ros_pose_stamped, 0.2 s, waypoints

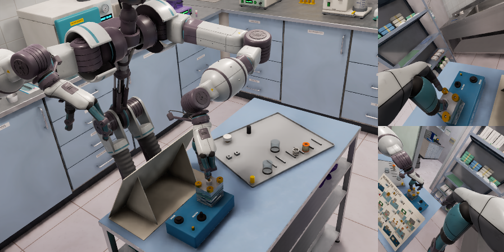R 447 -499 465, -1 1 -100, 94 35 0, 119, tips 21 -14 152, 30 130 154, 6 130 155. L 642 -198 200, 2 -2 -100, -87 49 -3, 15, tips 22 -33 153, 23 -83 155, 8 -54 92. Base. Camera 1390 -997 1075, -60 60 -53, 74 67 -8
right_pose: {position: {x: 0.4475, y: -0.4987, z: 0.4646}, orientation: {x: -0.570, y: -0.821, z: -0.002, w: 0.005}}
right_gripper: {position: 0.1190}
right_thumb: {thumb_x: 0.0213, thumb_y: -0.0136, thumb_z: 0.1519}
right_index: {index_x: 0.0299, index_y: 0.1296, index_z: 0.1536}
right_middle: {middle_x: 0.0058, middle_y: 0.1303, middle_z: 0.1545}
left_pose: {position: {x: 0.6421, y: -0.1985, z: 0.1999}, orientation: {x: -0.506, y: 0.863, z: -0.014, w: 0.003}}
left_gripper: {position: 0.0154}
left_thumb: {thumb_x: 0.0215, thumb_y: -0.0329, thumb_z: 0.1532}
left_index: {index_x: 0.0228, index_y: -0.0832, index_z: 0.1547}
left_middle: {middle_x: 0.0082, middle_y: -0.0542, middle_z: 0.0920}
base: {forward: 0.0000, left: 0.0000, turn_left: 0.000}

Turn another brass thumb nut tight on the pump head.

right_pose: {position: {x: 0.4472, y: -0.4989, z: 0.4647}, orientation: {x: -0.570, y: -0.821, z: -0.002, w: 0.005}}
right_thumb: {thumb_x: 0.0212, thumb_y: -0.0135, thumb_z: 0.1519}
right_index: {index_x: 0.0300, index_y: 0.1295, index_z: 0.1536}
right_middle: {middle_x: 0.0057, middle_y: 0.1302, middle_z: 0.1545}
left_pose: {position: {x: 0.6501, y: -0.1873, z: 0.2009}, orientation: {x: -0.572, y: 0.820, z: -0.012, w: 0.009}}
left_gripper: {position: 0.0149}
left_thumb: {thumb_x: 0.0217, thumb_y: -0.0329, thumb_z: 0.1532}
left_index: {index_x: 0.0229, index_y: -0.0833, index_z: 0.1546}
left_middle: {middle_x: 0.0081, middle_y: -0.0545, middle_z: 0.0923}
